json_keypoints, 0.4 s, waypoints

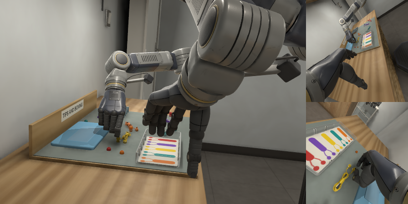R 531 45 28, -1 3 -100, -17 98 3, 2, tips 17 35 106, 18 60 107, 7 44 72, -9 40 64, -21 39 57. L 350 393 145, 8 -18 -98, -40 89 -20, 96, tips 15 12 123, 21 -106 124, 4 -106 125, -13 -107 122, -28 -104 102. Base. Camera 352 852 313, 10 -97 -21, -99 -11 8
{"right": {"points": [531.9, 41.4, 148.0, 532.7, 34.2, 27.7, 528.9, 55.7, 28.4], "thumb": [17.2, 34.8, 106.0], "index": [18.3, 59.7, 107.0], "middle": [6.7, 43.7, 72.3], "ring": [-9.5, 40.2, 64.2], "little": [-21.3, 38.9, 57.4]}, "left": {"points": [339.9, 415.5, 262.5, 326.5, 445.3, 133.3, 373.0, 341.6, 156.6], "thumb": [15.1, 12.0, 123.1], "index": [21.1, -105.7, 124.2], "middle": [4.0, -106.2, 125.3], "ring": [-12.5, -106.9, 121.5], "little": [-28.1, -104.4, 102.2]}, "base": [0.0, 0.0, 0.000]}

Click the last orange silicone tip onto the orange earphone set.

{"right": {"points": [531.7, 41.8, 149.6, 533.2, 31.7, 29.2, 528.3, 59.3, 30.1], "thumb": [17.3, 31.0, 106.0], "index": [17.6, 62.3, 107.4], "middle": [5.7, 43.7, 74.3], "ring": [-9.6, 40.4, 65.3], "little": [-21.3, 38.9, 59.4]}, "left": {"points": [339.3, 415.3, 262.8, 326.0, 445.2, 133.6, 372.5, 341.6, 156.8]}, "base": [-0.1, 0.0, 0.000]}
